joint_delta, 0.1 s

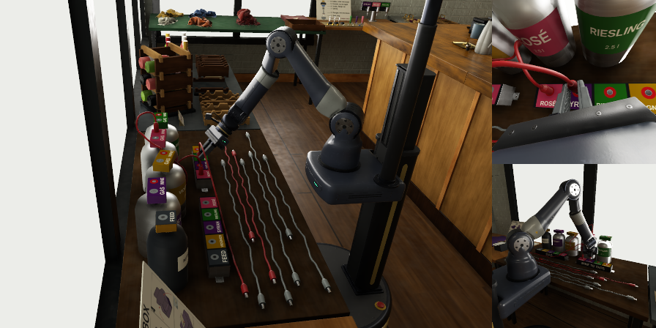R joints 31 53 96 95 31 -132, 574 -173 91, 68 19 -71, 27 -96 0, 16. Torso joints 513. Base. Camera 698 1295 891, -18 -85 -49, -98 17 6

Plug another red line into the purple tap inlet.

R500513498517501480484 B500500500
